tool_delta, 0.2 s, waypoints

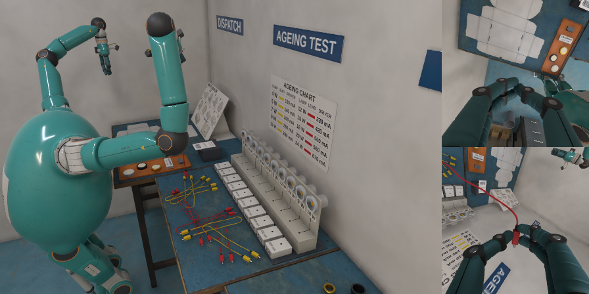R -154 171 1063, 2 42 91, -52 -77 37, 6, tips 0 -12 145, 12 12 146, -12 12 146. L -616 357 1641, 0 100 0, 54 0 -84, 0, tips 0 6 145, 12 -3 146, -12 -3 146. Base. Camera 824, -2 45 89, 100 3 0

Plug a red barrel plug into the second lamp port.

R500500500500500500494t500506498i500494498m500495498 L500500500500500500501t500498499i500501499m500501499 B500500500
